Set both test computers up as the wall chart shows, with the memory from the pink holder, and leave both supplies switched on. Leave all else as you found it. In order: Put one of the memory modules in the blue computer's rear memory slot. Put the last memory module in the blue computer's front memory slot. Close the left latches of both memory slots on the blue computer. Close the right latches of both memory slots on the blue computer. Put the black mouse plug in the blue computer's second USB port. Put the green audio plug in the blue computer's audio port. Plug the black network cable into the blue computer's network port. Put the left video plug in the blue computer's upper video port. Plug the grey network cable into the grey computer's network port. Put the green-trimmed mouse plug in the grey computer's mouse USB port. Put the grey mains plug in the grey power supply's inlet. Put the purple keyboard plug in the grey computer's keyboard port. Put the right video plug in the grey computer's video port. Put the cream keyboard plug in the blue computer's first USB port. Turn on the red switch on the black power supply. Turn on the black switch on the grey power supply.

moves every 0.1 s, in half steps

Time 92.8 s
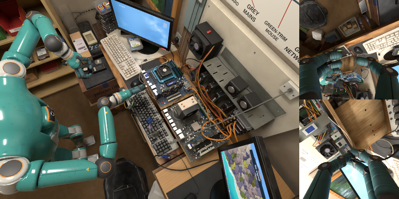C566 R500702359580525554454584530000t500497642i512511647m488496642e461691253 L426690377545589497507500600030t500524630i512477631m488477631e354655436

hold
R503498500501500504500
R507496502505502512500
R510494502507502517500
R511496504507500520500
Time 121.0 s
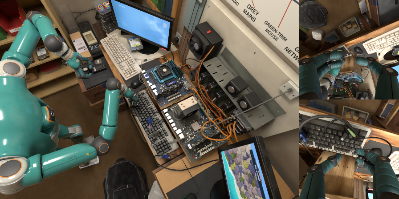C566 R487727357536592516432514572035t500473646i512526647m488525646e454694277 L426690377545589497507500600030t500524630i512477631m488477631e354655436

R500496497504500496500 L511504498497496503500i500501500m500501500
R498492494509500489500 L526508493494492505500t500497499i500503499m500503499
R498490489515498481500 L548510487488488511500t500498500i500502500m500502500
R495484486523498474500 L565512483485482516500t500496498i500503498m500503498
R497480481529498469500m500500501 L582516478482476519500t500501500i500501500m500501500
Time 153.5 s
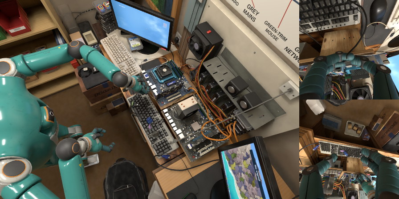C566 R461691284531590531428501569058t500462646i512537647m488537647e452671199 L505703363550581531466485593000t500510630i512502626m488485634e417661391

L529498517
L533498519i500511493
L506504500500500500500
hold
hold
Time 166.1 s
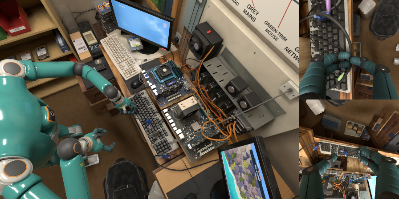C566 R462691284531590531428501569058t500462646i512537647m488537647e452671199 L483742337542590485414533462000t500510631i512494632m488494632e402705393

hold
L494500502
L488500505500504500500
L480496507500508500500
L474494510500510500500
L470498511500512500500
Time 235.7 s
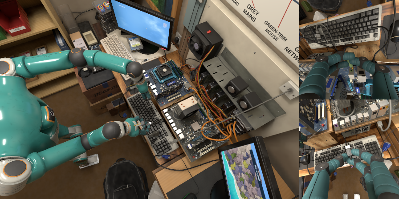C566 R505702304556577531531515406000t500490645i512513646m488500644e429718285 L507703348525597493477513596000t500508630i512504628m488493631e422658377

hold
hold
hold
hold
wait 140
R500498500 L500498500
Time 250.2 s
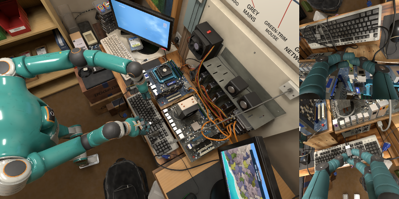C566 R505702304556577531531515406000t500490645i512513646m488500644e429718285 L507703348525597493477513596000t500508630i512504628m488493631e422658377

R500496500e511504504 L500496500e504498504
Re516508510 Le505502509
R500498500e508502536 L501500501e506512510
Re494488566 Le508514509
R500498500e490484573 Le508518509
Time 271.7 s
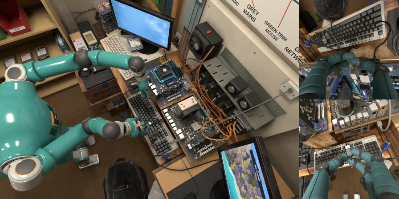C566 R505702304556577531532515406000t500490645i512513646m488500644e429715306 L508703348522595479492523597000t500508630i512504628m488493631e425666382

Lt500485489i500507494m500515491
Lt500483486i500509492m500517489
Lt500481484i500511491m500520487
Lt500479482i500513490m500521486
Lt500477479i500514488m500523484
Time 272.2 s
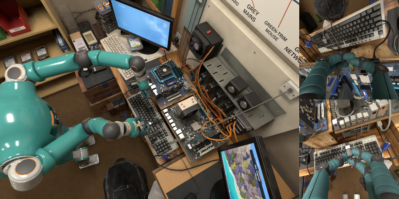C566 R505702304556577531532515406000t500490645i512513646m488500644e429715306 L508703349522595479493523597000t500507629i512505628m488493631e425666381

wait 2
Lt500479482i500512490m500522486
Lt500480482i500511490m500521486
Lt500483486i500509493m500519489
Lt500486489i500506495m500516491
Lt500487490m500515492
Lt500484488i500507494m500517490
Lt500482485i500509492m500519488
Lt500480483i500511491m500521487
Lt500479481i500513489m500523485
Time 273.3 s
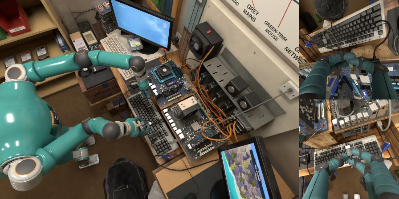C566 R505702305556577531532515406000t500490645i512513646m488500644e429715306 L508703349522595479493523597000t500507630i512505628m488493631e425666381

Lt500478479i500513488m500523484
Lt500480482i500511490m500521486
Lt500483486i500509493m500519489
Lt500486489i500506495m500516491
Lt500489492i500504497m500513493
hold
Lt500488491i500504496
Lt500486489i500506495m500516491
Lt500484487i500508493m500518489
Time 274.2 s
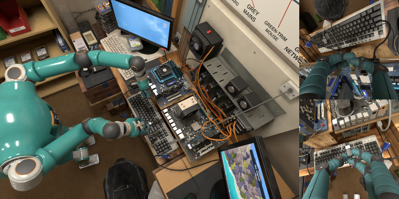C566 R505702304556577531532515406000t500490645i512513646m488500644e429715306 L508703348522595479493523597000t500507630i512505628m488493631e425666381

Lt500482484i500510491m500520487
Lt500483486i500509493m500519489
Lt500486489i500506495m500516491
Lt500489492i500504497m500513493
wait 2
Lt500486489i500506495m500515491
Lt500484487i500508493m500517489
Lt500482485i500510492m500519488
Lt500485488i500508494m500517490
Lt500488490i500505495m500514492
Lt500489491i500504496m500513493
Lt500486489i500506495m500515491
Lm500516491
hold
Lt500488490i500505495m500515492
Lt500486488i500507494m500516490
Lt500483486i500509493m500518489
Li500509492m500519488
Lt500486489i500507495m500516491
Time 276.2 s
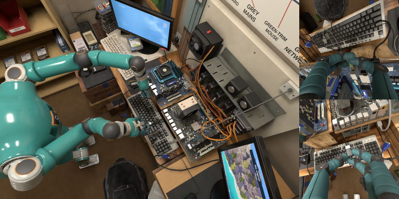C566 R505702304556577531532515406000t500490645i512513646m488500644e429715306 L508703348522595479493523597000t500507630i512505628m488493631e425666381

Lt500489492i500504497m500513493
Lt500487489i500506495m500515491
Lt500484487i500508493m500517489
Lm500518489
Lt500487490i500506495m500515492
Lt500488491i500505496m500514492
Lt500486488i500507494m500516490
Lt500483486i500509493m500518489
L503502503502506496500
L505504503505512493500t500487489i500506495m500515491
L507504505507514493500t500489492i500504497m500513493
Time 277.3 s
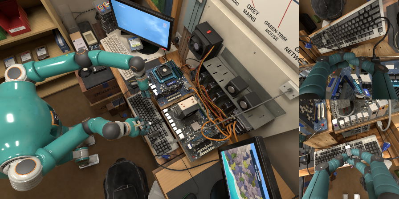C566 R505702304556577531532515406000t500490645i512513646m488500644e429715306 L508703349524595480499520598000t500507630i512505628m488493631e425667382

L507504505507514493500t500486489i500506495m500515491
L507502505t500487489
L508500506t500489491i500504496m500514493
L509500508
L511500506
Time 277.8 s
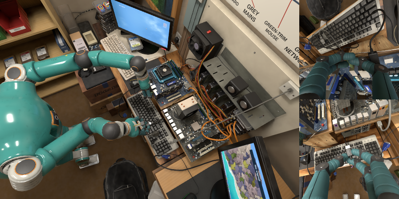C566 R505702304556577531532515406000t500490645i512513646m488500644e429715306 L510703350525595482504518598000t500507629i512505628m488493631e426666380

L500504497t500488491i500505496m500514493
Lt500487490i500506495m500515492
hold
hold
hold
hold
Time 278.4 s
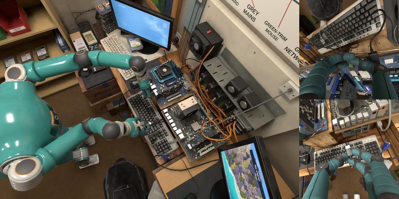C566 R505702305556577531532515406000t500490645i512513646m488500644e429715306 L510703350525595482504518598000t500507629i512505628m488493631e426666381

L496504496t500484488i500508494m500517490
L492504494500502500500t500482485i500510492m500519488
L492504494t500480483i500511491m500521487
L490500495t500482485i500510492m500519488
Lt500485488i500507494m500517490
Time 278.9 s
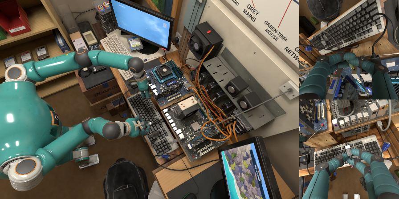C566 R505702304556577531532515406000t500490645i512513646m488500644e429715306 L508703349525595482505518598000t500507629i512505628m488493631e425667383

Lt500488491i500504496m500514493
Lt500489492i500504497m500513493
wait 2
L501502499503496503500
L503502497505494506500
L503502497507494507500
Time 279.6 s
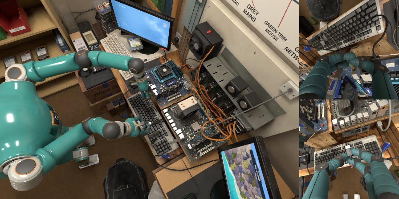C566 R505702305556577531532515406000t500490645i512513646m488500644e429715306 L508704349524596484502516599000t500507630i512505628m488493631e426666381

L503500497508494506500
L504500502505496503500
L505500503
L507498505
L508498503
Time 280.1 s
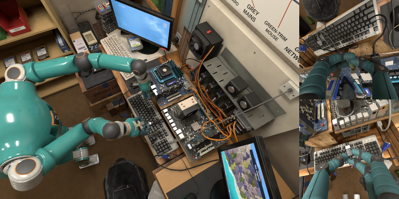C566 R505702305556577531532515406000t500490645i512513646m488500644e429715306 L510704349521597488499512599000t500507630i512505628m488493631e427664375

hold
L501500501501500499500
L500500500506500495500
L499500501510498491500
L500506497497500503500t500488491i500505496m500514493
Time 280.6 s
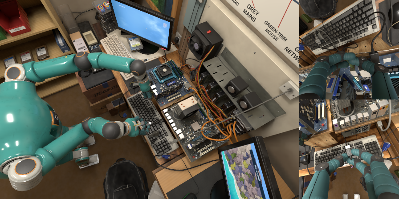C566 R505702305556577531532515406000t500490645i512513646m488500644e429715306 L510703350525597492499508600000t500507629i512505628m488493631e426664377

L501502499t500489492i500504497m500513494
hold
hold
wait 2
Lt500486490i500506495m500515492
Lt500484488i500508494m500517490
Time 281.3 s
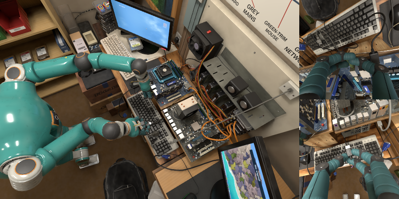C566 R505702305556577531532515406000t500490645i512513646m488500644e429715306 L510703350522597489499512599000t500507629i512505628m488493631e427664375

Lt500483487i500509493
Lt500481485i500510492m500519488
Lt500479482i500512490m500521486
Lt500477480i500513489m500523485
hold
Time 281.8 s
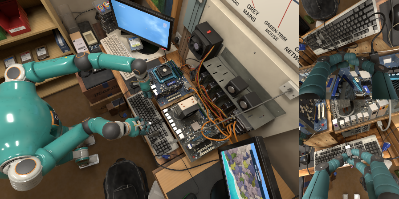C566 R505702305556577531532515406000t500490645i512513646m488500644e429715306 L510703350522597489499512599000t500506629i512506627m488493631e427664375

Lt500478480i500512489
hold
hold
hold
hold
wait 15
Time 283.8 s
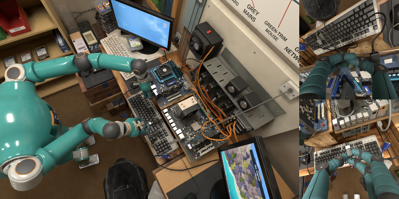C566 R505702305556577531532515406000t500490645i512513646m488500644e429715306 L510703350522597489499512599000t500506629i512507627m488493631e427664375

Lt500481483i500510491m500521487
Lt500484487i500507494m500518490
L500500500504500499500t500487490i500505496m500515492
L499500499509500495500t500489492i500502497m500513493
L500500497510500491500
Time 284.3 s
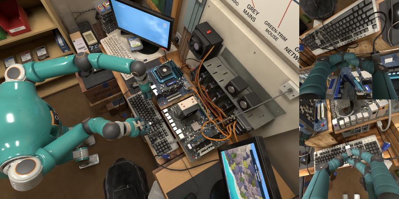C566 R505702304556577531532515406000t500490645i512513646m488500644e429715306 L510703349525597493499508600000t500507629i512505628m488493631e427664376

L500500500512500489500
L499498501512498487500
L499498501512498487500
L499500501508500491500
L499500499504500496500
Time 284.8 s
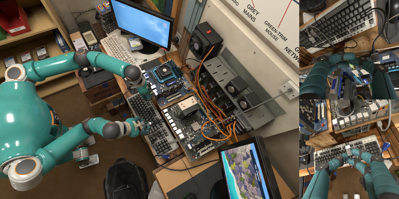C566 R505702305556577531532515406000t500490645i512513646m488500644e429715306 L510703350534594502499498600000t500507629i512505628m488493631e425665382

L500500500
hold
hold
L499500499497500503500
L495500497495500507500
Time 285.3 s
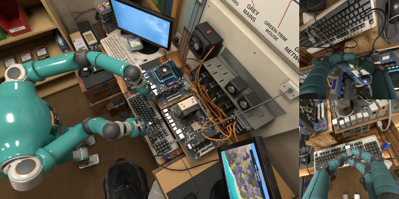C566 R505702305556577531532515406000t500490645i512513646m488500644e429715306 L510703350534594502498498600000t500507629i512505628m488493631e425665382

L495500497489498515500
L496500498484498522500
L496500498484498522500
L497500497486498518500
L499500499492498509500
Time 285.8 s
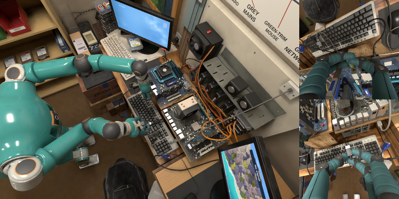C566 R505702304556577531532515406000t500490645i512513646m488500644e429715306 L508703349517598490496511599000t500507629i512505628m488493631e427663372

hold
hold
hold
L501502501501502499500
L504502504504504499500
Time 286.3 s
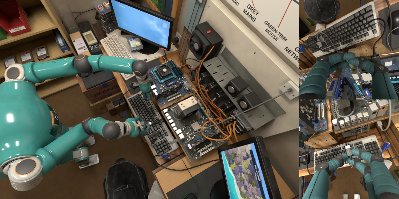C566 R505702305556577531532515406000t500490645i512513646m488500644e429715306 L509703349517598490496511599000t500507629i512505628m488493631e428663371

L507502505504504499500
L508500503
L510500505
L511500506
L511500504
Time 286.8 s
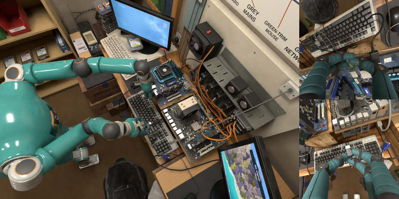C566 R505702305556577531532515406000t500490645i512513646m488500644e429715306 L510703350517598492498509600000t500507629i512505628m488493631e428661365

L500500500t500487490i500506495m500515492
Lt500486489i500507495m500516491
hold
hold
hold
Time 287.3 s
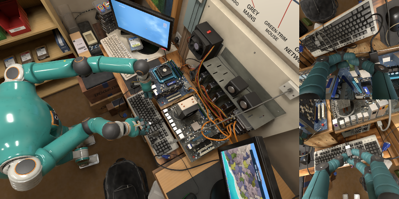C566 R505702304556577531532515406000t500490645i512513646m488500644e429715306 L510703350518598492498509600000t500507629i512505628m488493631e428662367

hold
L501504499500500500500t500484487i500508493m500517490
L500504497500496500500t500481485i500510492m500520488
L503504497500490500500t500479482i500512490m500522486
L507504499500492500500t500478480i500513489m500523485
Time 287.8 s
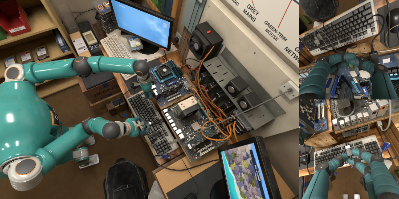C566 R505702305556577531532515406000t500490645i512513646m488500644e429715306 L511703350518598493493509599000t500506629i512506627m488493631e428662367

L510502502
L514502504
L514502507e500480428
L512504508e498486446
Le500494479
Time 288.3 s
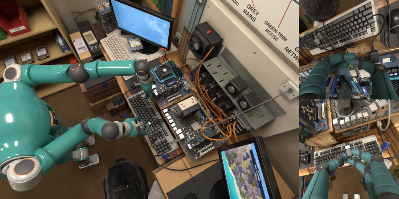C566 R504702304556577531532515406000t500490645i512513646m488500644e429715306 L511703350518598492493509599000t500506629i512506627m488493630e428659354

L507504502500500500500
hold
hold
hold
hold
hold
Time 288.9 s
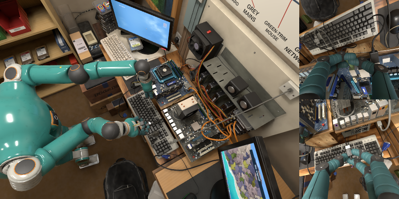C566 R505702305556577531532515406000t500490645i512513646m488500644e429715306 L511703350517598492492509599000t500506629i512506627m488493630e428658352

L506504498e506518567
L499506496e502530608
L493508501
L493506504
hold
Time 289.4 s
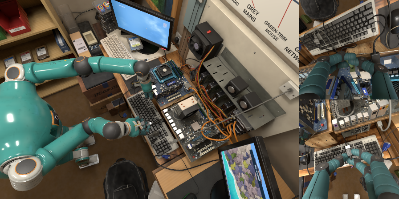C566 R506702304556577531532515406000t500490645i512513646m488500644e429714305 L511703350518598493493509599000t500506629i512506627m488492631e428662367

Lt500481483i500510491m500521487
Lt500484487i500507494m500519490
Lt500487490i500505496m500516492
Lt500490493i500502498m500513494
Lt500489492
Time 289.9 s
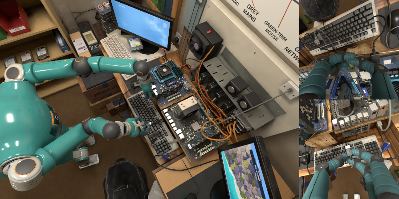C566 R505702304556577531532515406000t500490645i512513646m488500644e429714305 L510703350518598492493509599000t500507630i512506628m488492631e428662367

Li500503497
hold
hold
hold
hold
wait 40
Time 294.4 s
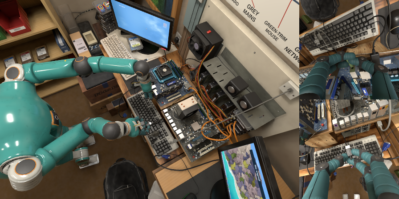C566 R505702305556577531532515406000t500490645i512513646m488500644e429714306 L510703350518598492493509599000t500507630i512505628m488492631e428662367

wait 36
L499496501
L499494501
hold
L500500500
hold
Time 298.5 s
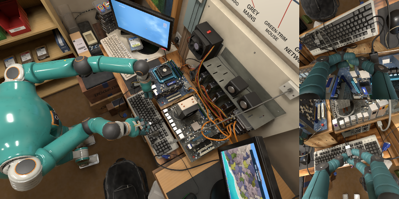C566 R505702305556577531532515406000t500490645i512513646m488500644e429714306 L510703350518598492493509599000t500507630i512505628m488492631e428662368

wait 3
L499500501
hold
L499500501
hold
hold
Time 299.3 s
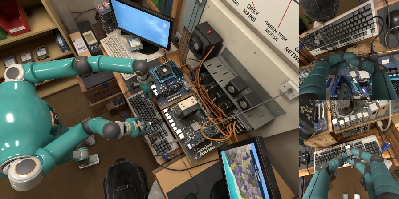C566 R505702305556577531532515406000t500490645i512513646m488500644e429714306 L510703350518598492493509599000t500507630i512505628m488492631e428662368

L500500500499502501500
L500500500500506503500
L501500499498510504500
L501500499498512504500
L500500500499510501500e501484443
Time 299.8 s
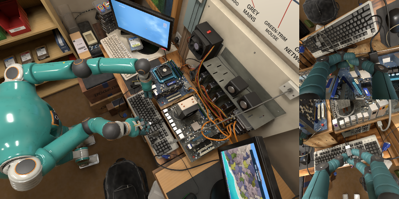C566 R505702305556577531532515406000t500490645i512513646m488500644e429714306 L510703350514598490499510599000t500507630i512505628m488492631e428659360

L499502499500506500500
hold
hold
L501500501t500486488i500507494m500517490
L504500502502496496500t500483486i500509493m500518489e503514548
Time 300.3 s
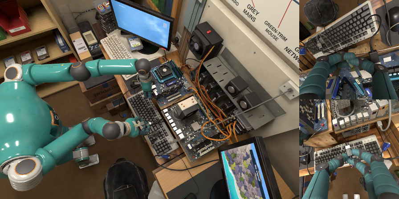C566 R505702305556577531532515406000t500490645i512513646m488500644e429714306 L510703350514598490502510599000t500507630i512505628m488492631e428659356

L503500500503492495500t500481484i500510491m500520487e498524576
L503502503503492492500t500479481i500513489m500523485
Lt500478479i500513488m500523484
hold
L500500500
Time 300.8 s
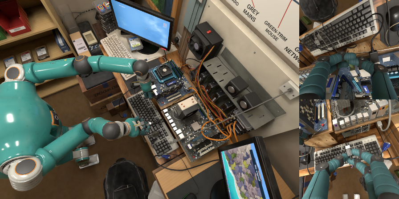C566 R505702305556577531532515406000t500490645i512513646m488500644e429714306 L510703350519598493497508600000t500506629i512506627m488493631e428663369

hold
Lt500480482i500510490m500522486
Lt500483486i500508493m500519489
Lt500486489i500506495m500517491
L500500503t500489492i500503497m500514493
L498498504
Lt500489491
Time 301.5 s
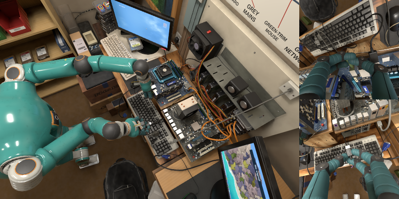C566 R505702304556577531532515406000t500490645i512513646m488500644e429715306 L510703350519598492497508600000t500506630i512506628m488493631e428663370

Lt500488490i500505496m500515492
L500500500t500489492i500503497m500513493
hold
hold
L499500499
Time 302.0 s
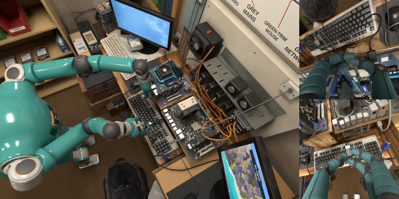C566 R505702305556577531532515406000t500490645i512513646m488500644e429715306 L510702351519598492497508600000t500506630i512505628m488492631e428662370

L496500496499502501500
L495502494497504503500
L493502493497506503500
L495502494
L496502496499504501500
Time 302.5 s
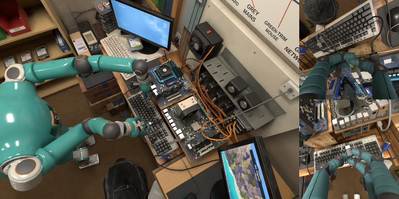C566 R505702305556577531532515406000t500490645i512513646m488500644e429715306 L509703349517598490500510600000t500507630i512505628m488492631e428663370

hold
hold
hold
hold
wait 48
L501500501
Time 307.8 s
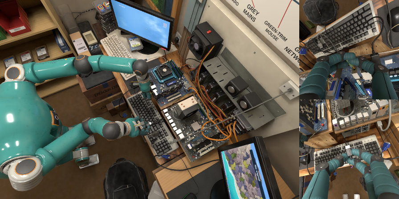C566 R505702305556577531532515406000t500490645i512513646m488500644e429715306 L509703349517598490502510599000t500507630i512505628m488492631e428663370

L504500502
L508498503
L510498505
L510500505
L510502505t500488491i500505496m500514492
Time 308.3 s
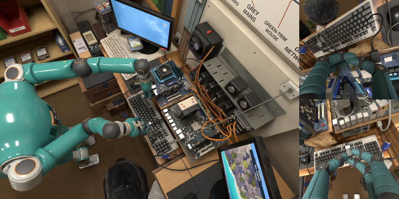C566 R505702304556577531532515406000t500490645i512513646m488500644e429715306 L510703350516598489501511599000t500506630i512505628m488492631e428661364

L500500500t500485488i500507494m500517490
L500500500t500485487i500508493
hold
hold
hold
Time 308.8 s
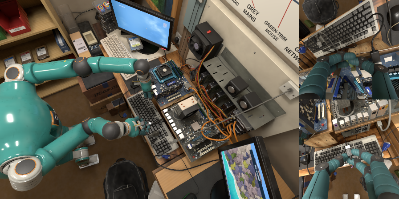C566 R505702304556577531532515406000t500490645i512513646m488500644e429715306 L510703350517598490501510599000t500506630i512505628m488492631e428662366

hold
Lt500483485i500509492m500519488
Lt500481482i500511490m500521486
Lt500480482i500512490m500522486
Lt500478479i500513488m500524484
hold
Li500512489
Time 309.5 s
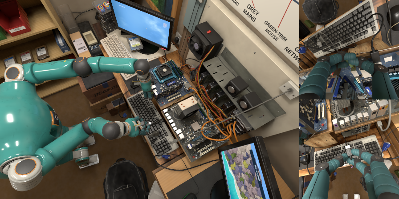C566 R505702304556577531532515406000t500490645i512513646m488500644e429715306 L510703350517598490501510599000t500506629i512507627m488492631e428662366

hold
hold
hold
hold
hold
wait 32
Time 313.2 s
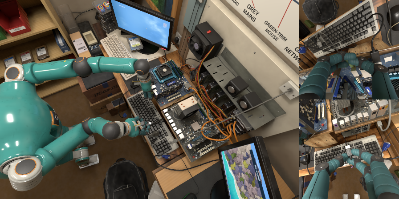C566 R505702304556577531532515406000t500490645i512513646m488500644e429715306 L510703350517598490501510599000t500506629i512507627m488492631e428662366

L501502499500498503500
L501502499498492504500
L500504497497492505500
Lt500479481i500511490m500523485
L499500501t500482484i500509492m500520487
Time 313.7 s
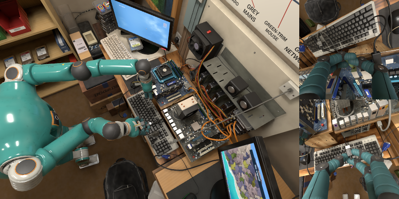C566 R505702304556577531532515406000t500490645i512513646m488500644e429715306 L510703349514598489496512599000t500506629i512507627m488492631e428659358

Lt500485487i500506494m500518490
Lt500488490i500503496m500515492
Lt500490492i500502497m500514493
hold
hold
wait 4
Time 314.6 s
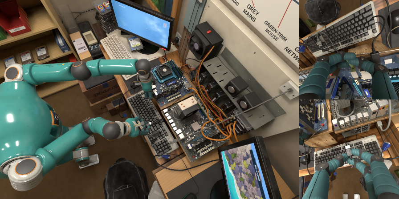C566 R505702305556577531532515406000t500490645i512513646m488500644e429715306 L510703350514598489496512599000t500507630i512506628m488492631e428659358

hold
hold
hold
hold
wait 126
L500498497503500500500e501502513
